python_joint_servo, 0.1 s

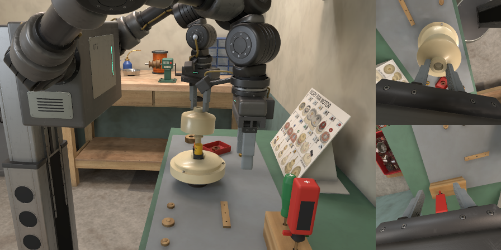R joints 127 42 -127 97 -77 25 138, 529 -376 288, 0 0 -100, -4 100 0, 64. L joints 123 0 -107 109 -63 26 -103, 425 2 279, 0 0 -100, -84 54 0, 35. Torso joints 751. Base. Camera 463 -957 539, -7 95 -32, 100 8 2
right.servo_j([2.218, 0.727, -2.210, 1.700, -1.337, 0.438, 2.400])
right.gripper.move(0.064)
left.servo_j([2.154, 0.008, -1.873, 1.897, -1.098, 0.460, -1.801])
left.gripper.move(0.035)
torso.move(0.751)
base.move(0.000, 0.000, 0.000)

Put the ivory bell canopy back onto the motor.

left.servo_j([2.105, -0.003, -1.898, 1.906, -1.085, 0.399, -1.792])
left.gripper.move(0.025)
